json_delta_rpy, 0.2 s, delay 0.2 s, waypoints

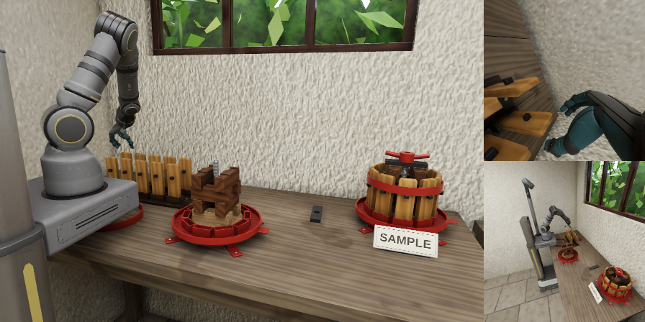R 469 200 180, 49 1 -87, -2 100 0, 52, tips 13 7 104, 20 71 105, 6 72 105. Base. Camera -503 -668 444, 90 35 -26, 37 -93 0

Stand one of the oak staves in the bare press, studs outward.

{"arm": {"position": {"x": 2.0, "y": 2.1, "z": -7.6}, "rotation": {"roll": 0.4, "pitch": -0.5, "yaw": 0.0}, "grip": 0.65, "thumb": {"thumb_x": 0.1, "thumb_y": -0.2, "thumb_z": 0.0}, "index": {"index_x": 0.0, "index_y": 0.2, "index_z": 0.0}, "middle": {"middle_x": 0.0, "middle_y": 0.2, "middle_z": 0.0}}}
